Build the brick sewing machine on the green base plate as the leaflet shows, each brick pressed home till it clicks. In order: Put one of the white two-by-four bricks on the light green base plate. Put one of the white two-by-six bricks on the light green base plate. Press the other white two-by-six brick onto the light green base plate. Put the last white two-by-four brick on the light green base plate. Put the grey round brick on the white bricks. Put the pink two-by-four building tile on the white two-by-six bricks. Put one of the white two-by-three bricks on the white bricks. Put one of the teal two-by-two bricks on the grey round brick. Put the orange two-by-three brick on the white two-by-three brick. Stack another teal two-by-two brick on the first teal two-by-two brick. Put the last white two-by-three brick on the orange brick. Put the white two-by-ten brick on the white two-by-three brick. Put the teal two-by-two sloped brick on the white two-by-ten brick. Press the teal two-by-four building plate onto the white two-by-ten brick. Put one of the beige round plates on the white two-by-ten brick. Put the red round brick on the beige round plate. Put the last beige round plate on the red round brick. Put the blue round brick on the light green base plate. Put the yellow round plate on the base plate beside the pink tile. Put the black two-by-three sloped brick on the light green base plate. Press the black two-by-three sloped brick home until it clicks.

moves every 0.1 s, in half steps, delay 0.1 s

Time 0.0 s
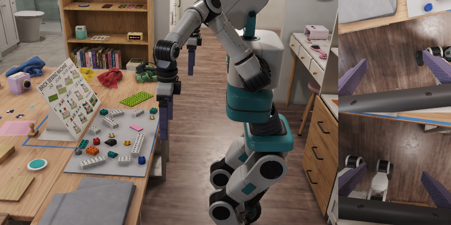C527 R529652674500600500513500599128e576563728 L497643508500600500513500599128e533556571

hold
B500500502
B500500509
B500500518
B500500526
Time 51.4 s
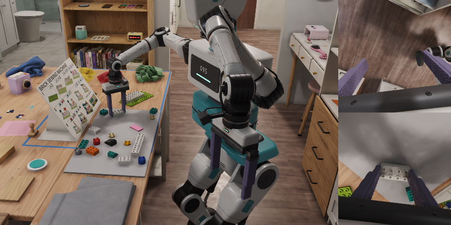C527 R433708662500600500415500447063e493616700 L539643437500600500455500590128e534556510

R506474518500502500500
R515468539500510500500
R523468558500520500500
R527474565500530500500
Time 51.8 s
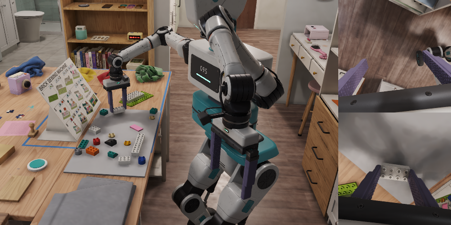C527 R436703668500600500413500451063e501614704 L539643437500600500455500590128e534556510

R527478565500536500500e554500519
R527484565500538500500e554500515
R525488566500538500500
R526490568502538499500
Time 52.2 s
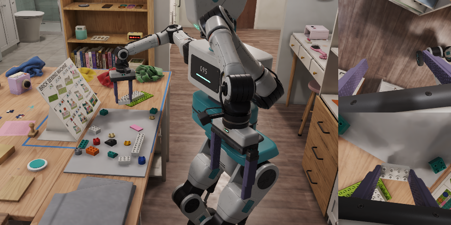C527 R441699680499600499404499473063e510614706 L539643437500600500455500590128e534556510

R527490565502538499500
R527492565502538499500
R528494567500538500500
R526494568500538500500
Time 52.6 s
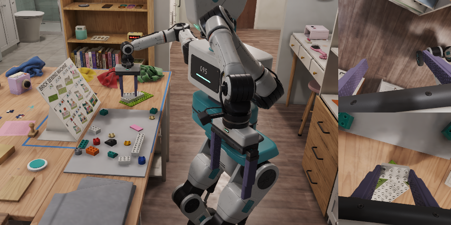C527 R448696697500600500400500505063e521612708 L539643437500600500455500590128e534556510

R526496568500536500500
R525498566502536499500e531504501
R528500567502538499500
R528504567500538500500
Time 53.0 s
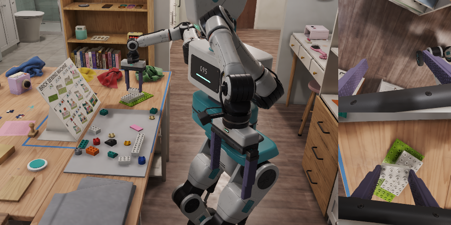C527 R453696710500600500405500530063e526612708 L539643437500600500455500590128e534556510

R526506568500538500500
R525512566500536500500
R525518563502532499500
R518522547503520500500
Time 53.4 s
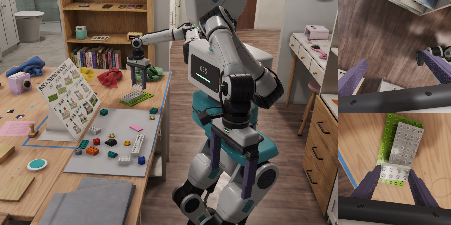C527 R459697724500600499417500556063e530612708 L539643437500600500455500590128e534556510

R511522527
R504514512
R501506502500500500500
hold
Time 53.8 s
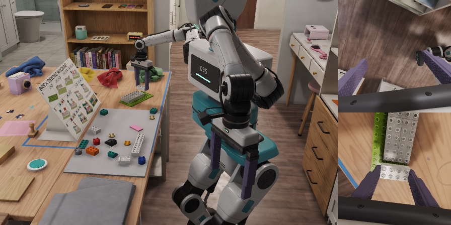C527 R462701731500600500422500563063e530612708 L539643437500600500455500590128e534556510

hold
R497504500
R497510500
R498516501
